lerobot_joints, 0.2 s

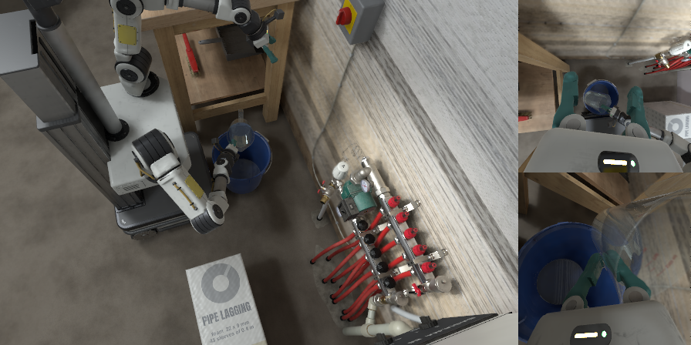R joints 69 116 38 113 -65 -8 -131, 351 3 364, 42 78 -45, 64 9 76, 4. L joints -26 5 -12 101 2 40 -2, 524 55 825, 54 -15 -83, -26 -97 0, 72. Torso joints 322. Camera 174 -757 1705, 17 40 -90, 95 -31 4
{"right_j1.pos": 69.5, "right_j2.pos": 116.4, "right_j3.pos": 37.7, "right_j4.pos": 112.5, "right_j5.pos": -64.8, "right_j6.pos": -8.1, "right_j7.pos": -131.3, "right_grip.pos": 5, "left_j1.pos": -26.0, "left_j2.pos": 5.3, "left_j3.pos": -11.8, "left_j4.pos": 100.6, "left_j5.pos": 2.5, "left_j6.pos": 39.9, "left_j7.pos": -2.0, "left_grip.pos": 100, "t1.pos": 322.4}

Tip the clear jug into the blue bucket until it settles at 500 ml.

{"right_j1.pos": 81.7, "right_j2.pos": 125.5, "right_j3.pos": 37.8, "right_j4.pos": 110.5, "right_j5.pos": -74.8, "right_j6.pos": 1.3, "right_j7.pos": -131.8, "right_grip.pos": 0, "left_j1.pos": -26.0, "left_j2.pos": 5.4, "left_j3.pos": -11.9, "left_j4.pos": 100.7, "left_j5.pos": 2.4, "left_j6.pos": 39.9, "left_j7.pos": -1.9, "left_grip.pos": 100, "t1.pos": 322.7}
